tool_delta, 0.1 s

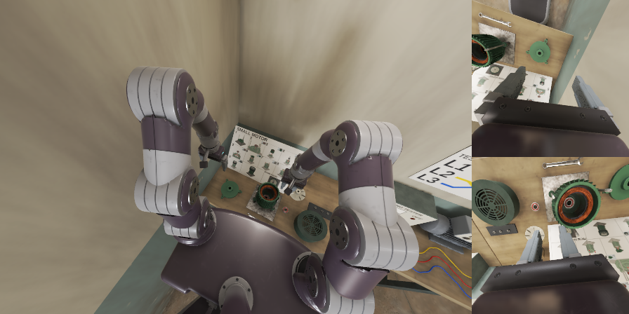R 248 708 305, -2 100 1, -91 -2 41, 36. L -97 609 379, 0 100 0, -92 0 38, 94. Base. Camera 942, 0 83 56, 100 0 0

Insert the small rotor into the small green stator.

R453474496501499503500 L499500500 B500500500
